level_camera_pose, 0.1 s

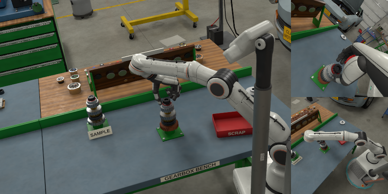R -18 1033 1619, 0 100 1, 86 0 50, 54, tips 22 28 177, 34 104 178, 9 104 178, -14 57 94, -30 56 84. Base. Camera 1249, -6 53 85, 99 12 0
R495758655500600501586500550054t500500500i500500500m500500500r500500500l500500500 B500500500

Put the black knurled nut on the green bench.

R495758655500600501586500551031t500512500i500487500m500487500r500500501
